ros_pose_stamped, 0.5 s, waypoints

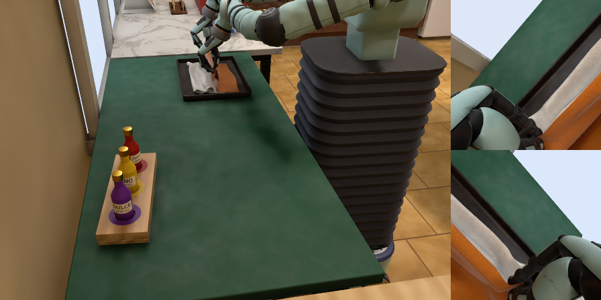R 475 -324 84, -18 -1 -98, 98 7 -18, 0, tips 12 28 105, 21 37 104, 3 39 106. L 461 -108 84, -17 0 -99, -98 -7 17, 0, tips 13 -28 104, 18 -37 104, 6 -36 104. Base. Camera 538 1165 604, -8 -83 -55, -100 10 0
right_pose: {position: {x: 0.4754, y: -0.3241, z: 0.0837}, orientation: {x: -0.680, y: -0.728, z: 0.065, w: 0.060}}
right_gripper: {position: 0.0000}
right_thumb: {thumb_x: 0.0118, thumb_y: 0.0283, thumb_z: 0.1047}
right_index: {index_x: 0.0208, index_y: 0.0374, index_z: 0.1039}
right_middle: {middle_x: 0.0034, middle_y: 0.0389, middle_z: 0.1058}
left_pose: {position: {x: 0.4608, y: -0.1078, z: 0.0840}, orientation: {x: 0.728, y: -0.680, z: -0.062, w: 0.059}}
left_gripper: {position: 0.0000}
left_thumb: {thumb_x: 0.0132, thumb_y: -0.0279, thumb_z: 0.1037}
left_index: {index_x: 0.0184, index_y: -0.0375, index_z: 0.1039}
left_middle: {middle_x: 0.0056, middle_y: -0.0363, middle_z: 0.1044}
base: {forward: 0.0000, left: 0.0000, turn_left: 0.000}

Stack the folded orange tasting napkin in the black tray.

right_pose: {position: {x: 0.5160, y: -0.3200, z: 0.0377}, orientation: {x: -0.681, y: -0.727, z: 0.065, w: 0.058}}
right_gripper: {position: 0.0001}
right_thumb: {thumb_x: 0.0148, thumb_y: 0.0464, thumb_z: 0.0985}
right_index: {index_x: 0.0166, index_y: 0.0303, index_z: 0.0998}
right_middle: {middle_x: 0.0041, middle_y: 0.0332, middle_z: 0.1017}
left_pose: {position: {x: 0.5034, y: -0.1039, z: 0.0380}, orientation: {x: 0.728, y: -0.680, z: -0.059, w: 0.061}}
left_thumb: {thumb_x: 0.0144, thumb_y: -0.0408, thumb_z: 0.0997}
left_index: {index_x: 0.0159, index_y: -0.0283, index_z: 0.0993}
left_middle: {middle_x: 0.0045, middle_y: -0.0324, middle_z: 0.1019}
base: {forward: 0.0001, left: -0.0007, turn_left: 0.000}
